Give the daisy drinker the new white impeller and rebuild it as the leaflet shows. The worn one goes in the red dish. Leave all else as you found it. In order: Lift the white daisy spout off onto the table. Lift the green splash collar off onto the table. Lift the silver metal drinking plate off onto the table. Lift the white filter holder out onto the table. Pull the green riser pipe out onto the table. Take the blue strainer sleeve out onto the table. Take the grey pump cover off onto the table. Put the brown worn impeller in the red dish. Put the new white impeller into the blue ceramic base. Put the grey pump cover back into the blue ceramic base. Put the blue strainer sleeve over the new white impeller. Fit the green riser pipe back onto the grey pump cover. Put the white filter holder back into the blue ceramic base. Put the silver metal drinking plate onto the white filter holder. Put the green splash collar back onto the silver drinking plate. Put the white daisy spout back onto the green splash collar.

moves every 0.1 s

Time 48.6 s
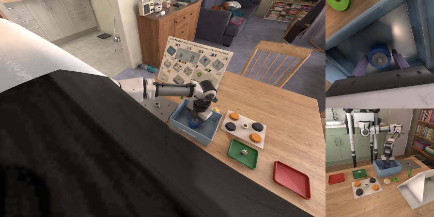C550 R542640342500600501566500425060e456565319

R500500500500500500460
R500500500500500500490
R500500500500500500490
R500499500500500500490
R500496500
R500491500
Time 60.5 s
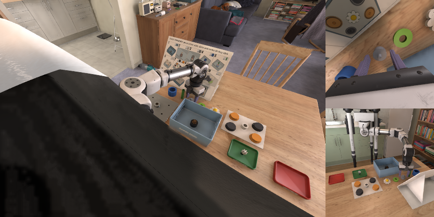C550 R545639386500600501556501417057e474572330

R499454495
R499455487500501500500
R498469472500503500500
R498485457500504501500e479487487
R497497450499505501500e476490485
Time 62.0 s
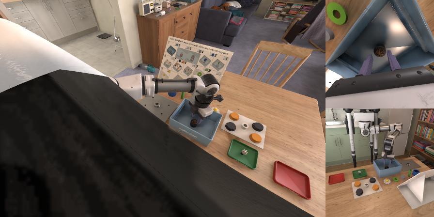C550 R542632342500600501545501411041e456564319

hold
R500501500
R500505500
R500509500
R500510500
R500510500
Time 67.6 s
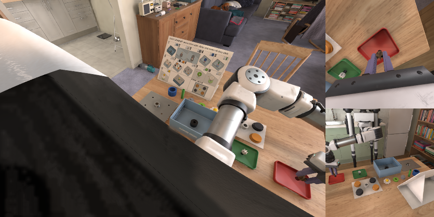C550 R635632275500600501556501417019e559557321

R500506501
R500512500
R500513500
R500512500
R500510500
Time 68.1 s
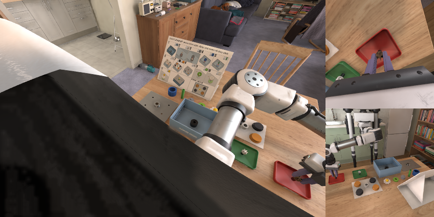C550 R635637275500600501556501417019e560560322

R500508500500500500521
hold
hold
hold
hold
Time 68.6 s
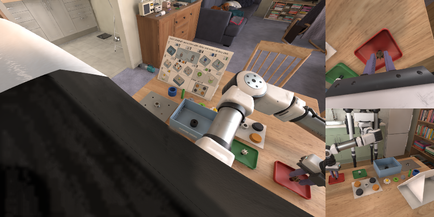C550 R635639275500600501556501417032e560562322

hold
hold
R500500500
Re501497499
hold
hold
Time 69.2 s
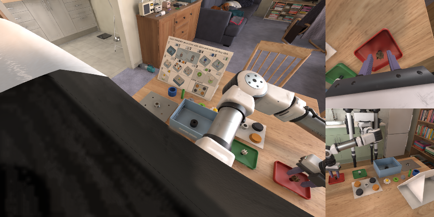C550 R635639275500600501556501417040e560561322

R500493500
R499485501
R493473504
R486467509500501500500e481480507
R474475518500503500500e469481513
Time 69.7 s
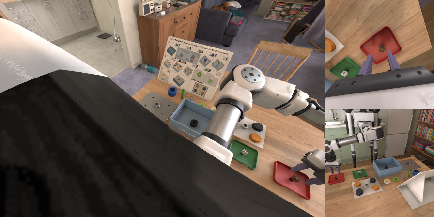C550 R632629277500600501555501417040e556556323

R463488525500504500500e459489518
R457497528500504500500e452495520
R456501529500505500500e451496517
R456504529500506501500e450499515
R457507528500506501500e451502512
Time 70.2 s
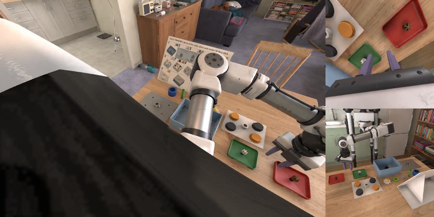C550 R610627292500600501548501412040e531552332

R460511526e454504509
R465515523e460505506
R477516515e473506504
R489514507e489506502
R497508502e498503501
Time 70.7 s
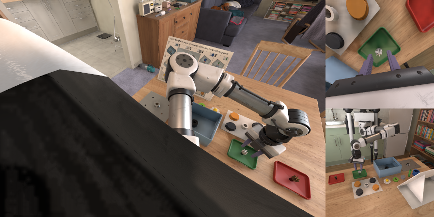C550 R594634302500600501545501411040e513555335

R499503500500501500500
R500500500
hold
hold
hold
R500505501
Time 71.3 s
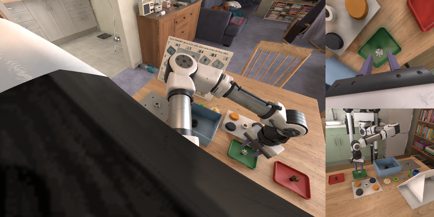C550 R594635302500600501544501410040e513555336

R500509501
R500511501
R500509501
R500506500
hold
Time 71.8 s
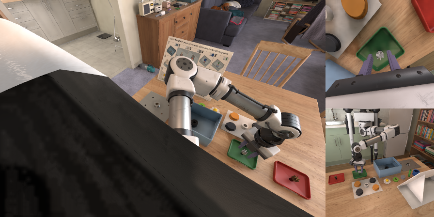C550 R594639302500600501544501410040e514558336

hold
R500500500500500500460
hold
hold
hold
hold
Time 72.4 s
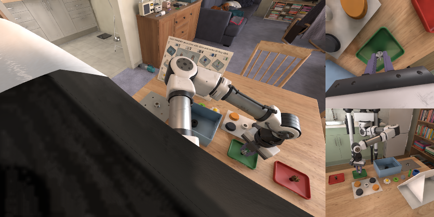C550 R594639302500600501544501410020e514558336

hold
R500499500
R500495500
R500491500
R499488500
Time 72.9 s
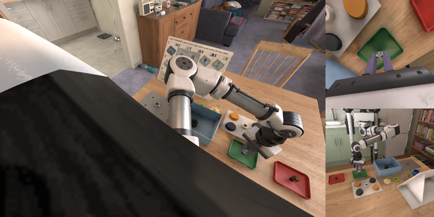C550 R594637302500600501544501410019e513557336

R500487500e498491498
R500491500
hold
hold
hold
R499494501
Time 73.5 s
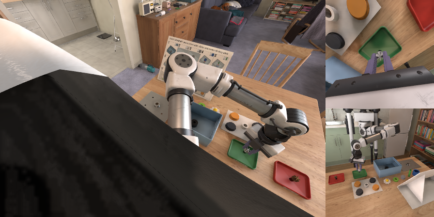C550 R594633302500600501544501410019e513555335

R497485503
R490475509
R481470515
R471472522500499500500e459485493
R464478528500497500500e453488490
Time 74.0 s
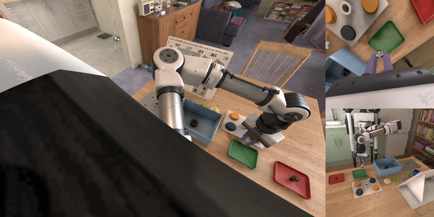C550 R586621309501600501545501411019e500549333

R461485531500496501500e451494489
R460490531500496501500e452498487
R459493532500496500500e453502485
R458495532500496500500e455503483
R459497533500497500500e460504482
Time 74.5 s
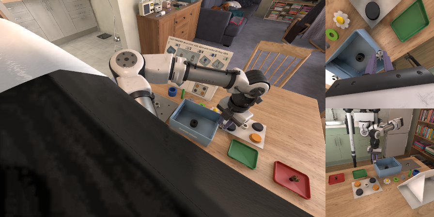C550 R564616326500600501551501414019e474549326

R459499533500497500500e463504481
R459504532500496500500e465507481
R462511529500496501500e471510484
R472524521e481514491
R484533513e490516498
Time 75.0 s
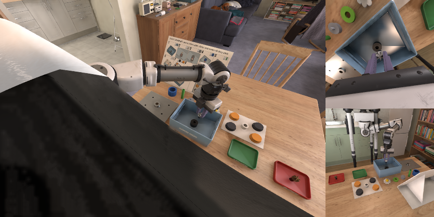C550 R545618340500600501556500417019e457553317

R493530506e495514501
R498522502e499510502
R500515500
R501511499
R501508499
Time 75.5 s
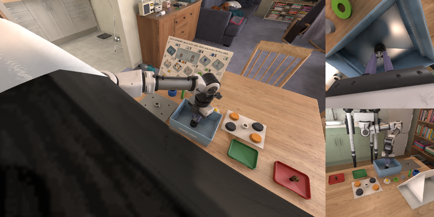C550 R542631343500600501556501417019e457559318

R500506500
R500503500
R500501500
hold
hold
R500503500
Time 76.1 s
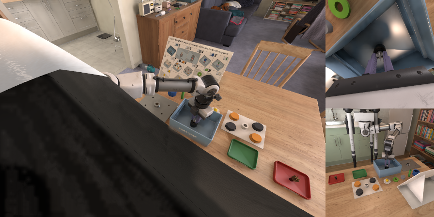C550 R542634342500600501556501417019e457560318

R500507500
R500509500
R500508500500500500521
hold
R500501500
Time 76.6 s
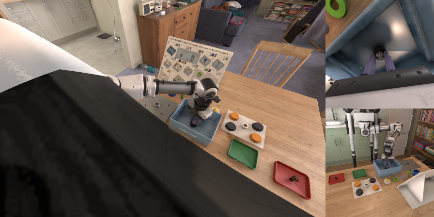C550 R542637342500600501556501417032e457562319

hold
hold
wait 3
R500493500
R500484501500500500518
R500471508e500484497
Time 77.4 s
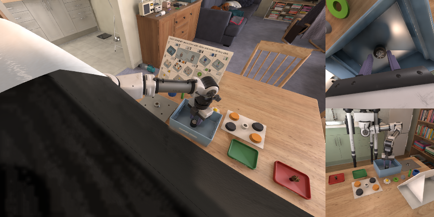C550 R542634343500600501556501417040e457561318

R501463517e503480498
R502471532e509489504
R503485546e514499510
R503495554e519504514
R503500555e521506515
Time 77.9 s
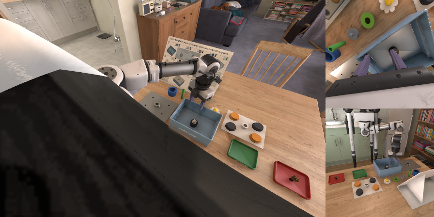C550 R543622359500600501556501417058e463557322

R503503555e522509515
R502508553e524511515
R502522542501500500500e520516513
R502534528e514521510
R500532514e506517505
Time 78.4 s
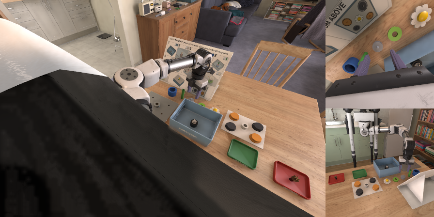C550 R545630385500600500556500417058e474564329

R500523505e502511502
R500512500
hold
hold
hold
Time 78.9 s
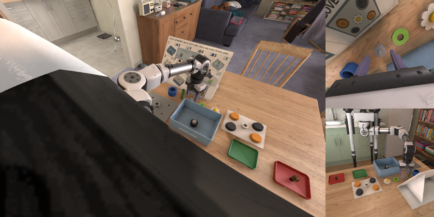C550 R545636386500600501556501417058e474567330

R500505500
R500511500
R500517500
R500519500
R501516500
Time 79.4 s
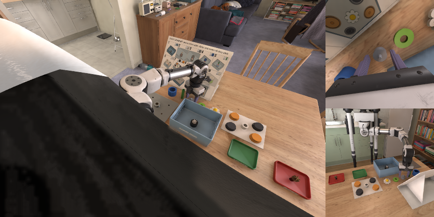C550 R545643386500600501556501417058e475571330

R501510500
R500505499
hold
hold
R500500500500500500460
R500500500500500500460
R500500500500500500460
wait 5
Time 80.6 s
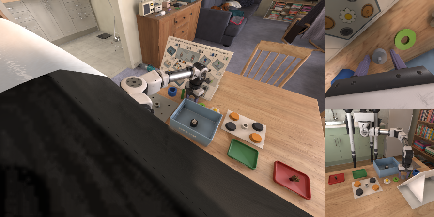C550 R545645386500600501556501417058e475572330

hold
R500500500500500500460
R500500500500500500490
R500500500500500500490
R500499500500500500490
R500495501
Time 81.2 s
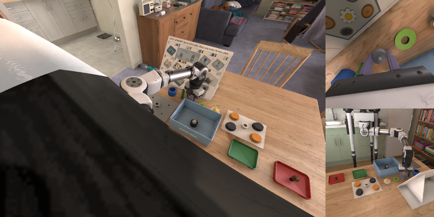C550 R545644386500600501556501417038e475572330

R500491501e501491500
R500488500
R500487499
R500492500
hold
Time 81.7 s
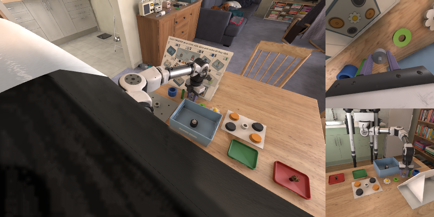C550 R545640386500600501556501417038e475569330

R500500500
hold
R500498500
R500493501
R500485500
R500472495
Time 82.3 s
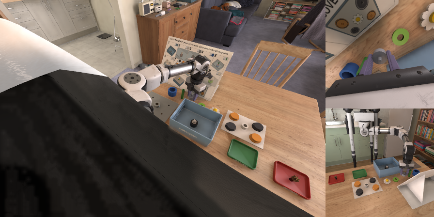C550 R545635386500600501556501417038e474568330

R499461488e493478494
R498461476e487475490
R498469463e482479487
R497482453e478486485
R497493448e477490484
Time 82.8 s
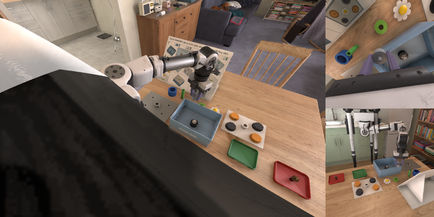C550 R544619368500600502556502417038e466557324

R497499447e478491484
R497502447
R497513452
R498525460
R499531475e495512499
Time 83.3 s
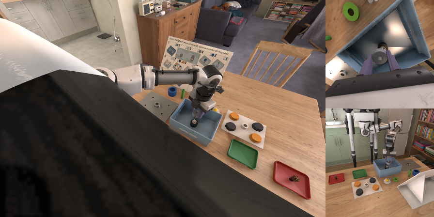C550 R542626344500600501556501417038e457556318

R500530489e499511502
R500523497
R500517499
R500512500
R500509500
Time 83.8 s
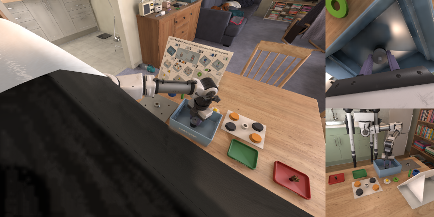C550 R542636342500600501556501417038e457561319

R500507500
R500507500
hold
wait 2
R500502500
R500499500
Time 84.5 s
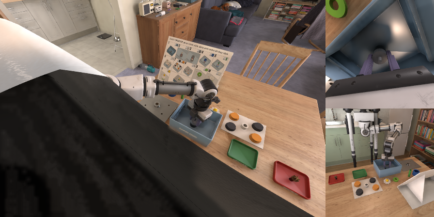C550 R542638343500600501556501417038e457562319

hold
hold
R500499500500500500519
hold
hold
hold
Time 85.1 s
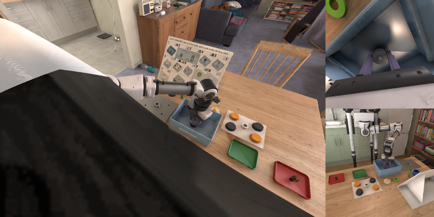C550 R542638342500600501556501417046e457562319

hold
hold
R500499500
R500493500
R500484501
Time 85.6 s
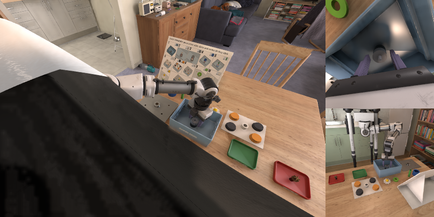C550 R542636342500600501556501417057e456562319

R499471504e498483495
R496461509500500500520e498479493
R490466523e497486494
R484478538e498495497
R480490547e500500500
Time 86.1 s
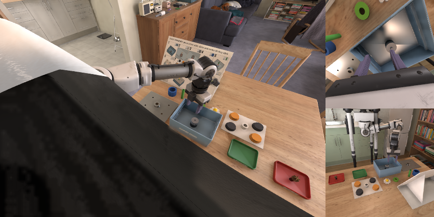C550 R538620352500600501556501417057e455555316

R479497549e502505503
R479501549500500500500e505507506
R479503550e507509508
R479505550e510510510
R479507550e513508511
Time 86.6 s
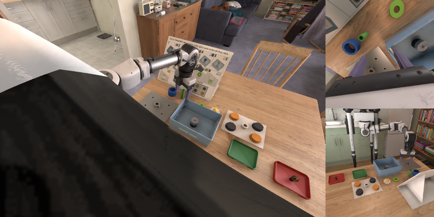C550 R526620381500600500556500417077e458559319

R479510550
R479514548
R482520543
R485525536
R491524523e512512508
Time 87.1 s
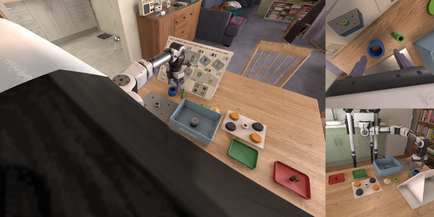C550 R516630404500600500556500417077e467567326

R496519511
R499511503
hold
hold
hold
R500504501
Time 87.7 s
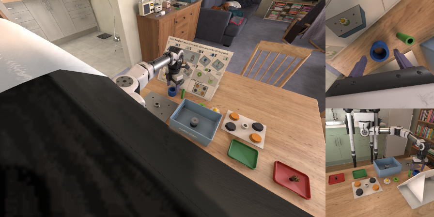C550 R515634405500600501556501417077e469569327

R500508501
R501513500
R501514500
R500513500
R499509500
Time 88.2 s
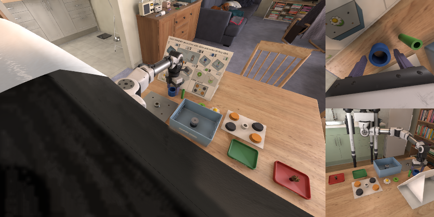C550 R516640405500600501556501417077e469572328

R500504500
hold
R500500500500500500460
R500500500500500500460
R500500500500500500460
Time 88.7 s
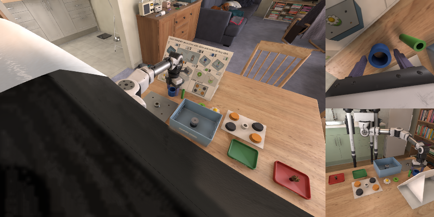C550 R516641405500600501556501417074e469573328

R500500500500500500460
R500500500500500500460
R500500500500500500490
R500499500500500500490
R500496500500500500490
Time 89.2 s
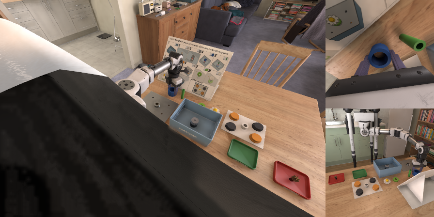C550 R516640405500600501556501417055e469573328

R500491500
R500487500
R500487500e500489499
R500492500e500491499
R500497500e501498501
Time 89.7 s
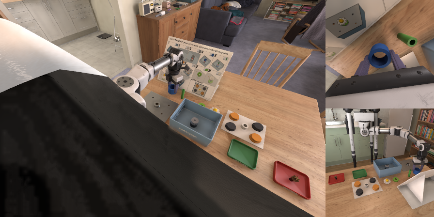C550 R516635405500600501556501417055e469569328

hold
hold
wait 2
R500493499
R501484498
R504472491
